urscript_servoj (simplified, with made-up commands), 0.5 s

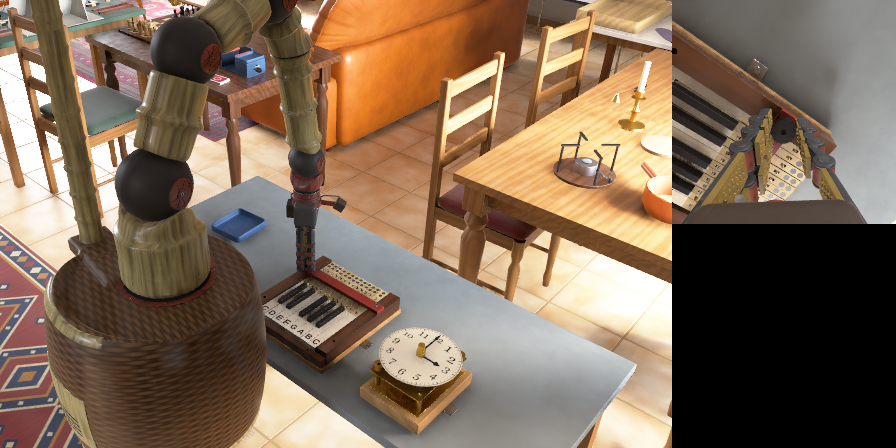R joints -18 28 39 101 0 12 -118, 465 146 82, -1 0 -100, 69 72 -1, 25. Torso joints 340. Base. Camera -385 -969 1095, 54 64 -54, 77 -64 2
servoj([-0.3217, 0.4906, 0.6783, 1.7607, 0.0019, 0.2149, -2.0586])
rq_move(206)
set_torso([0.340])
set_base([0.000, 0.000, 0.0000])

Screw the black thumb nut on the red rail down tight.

servoj([-0.3199, 0.4888, 0.6784, 1.7636, -0.0005, 0.2139, -0.9462])
rq_move(255)
